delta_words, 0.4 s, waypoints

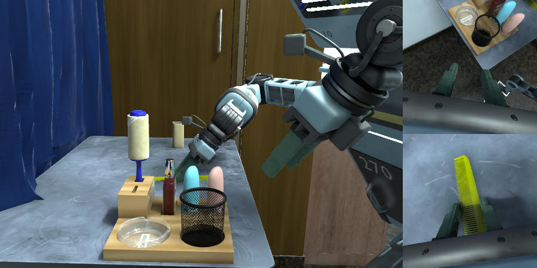R -55 357 977, -63 77 -9, -13 0 99, 35. L 114 149 463, -43 80 41, 70 0 72, 42. Base. Camera 373, 1 24 97, 100 -3 0

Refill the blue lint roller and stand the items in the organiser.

R right 27 up 121 near 37 tipnear 1 cw 23 tipright 11 close 2 L right 0
